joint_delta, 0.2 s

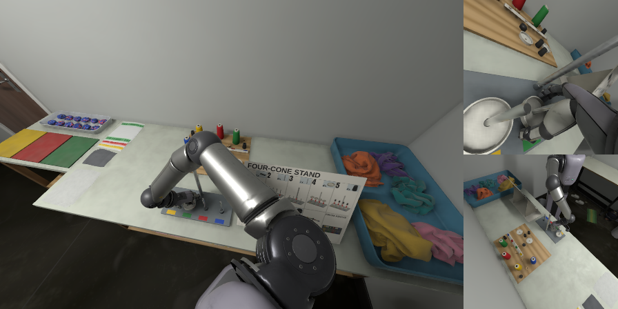R joints 96 13 41 84 97 80 -9, 456 -133 42, 0 0 -100, -27 -96 0, 66, tips 13 0 104, 20 79 105, 5 78 105, -8 34 53. Torso joints 825. Base. Head -45 49. Camera 105 -57 716, 46 -47 -75, -71 -70 0

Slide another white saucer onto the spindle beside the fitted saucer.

R498498500497501501499501t500499500i500499500m500500500r500500502 B500500500
